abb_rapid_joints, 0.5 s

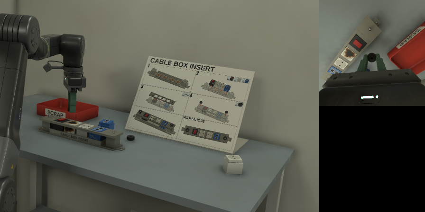R joints -64 36 56 0 88 -114, 369 484 933, 0 0 -100, 4 100 0, 24. Torso joints 263. Base. Camera 30 -1039 1352, 40 89 -24, 92 -39 8
MoveAbsJ [-63.9,35.8,56.5,0.1,87.6,-113.8], vmax, fine, tool0;
g_MoveTo 24.0;
Set_torso [263.5];
Set_base [0.0,0.0,0.0];

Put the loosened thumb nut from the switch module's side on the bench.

MoveAbsJ [-59.4,40.9,56.7,-0.1,82.2,-85.8], vmax, fine, tool0;
g_MoveTo 0.0;
Set_base [-0.2,0.0,0.0];
